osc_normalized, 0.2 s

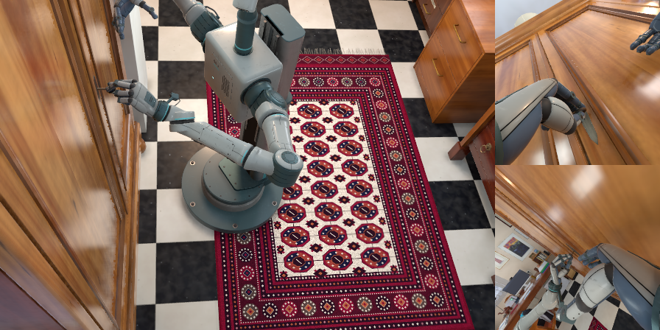R 370 -122 1207, -3 98 -17, 99 0 -15, 93, tips 15 -10 122, 21 103 119, 4 105 123, -13 105 119, -28 101 98. L 529 30 1147, 73 -65 -19, -14 13 -98, 0, tips 16 -44 120, 25 -59 122, 7 -59 122, -9 -30 72, -16 -31 63. Camera 768 928 2255, -35 -38 -86, -84 53 10

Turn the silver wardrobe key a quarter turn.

[0.000, 0.000, 0.000, 0.000, 0.000, 0.000, -1.00, 0.000, 0.000, 0.000, 0.000, 0.000, 0.000, 0.000, 0.000, 0.000, 0.000, 0.000, 0.000, 0.000, 0.000, 0.000, -0.002, -0.001, 0.007, 0.024, -0.015, 0.001, 1.00, 0.000, 0.000, 0.000, 0.000, 0.000, 0.000, 0.000, 0.000, 0.000, 0.001, 0.006, -0.019, -0.002, 0.006, -0.019]
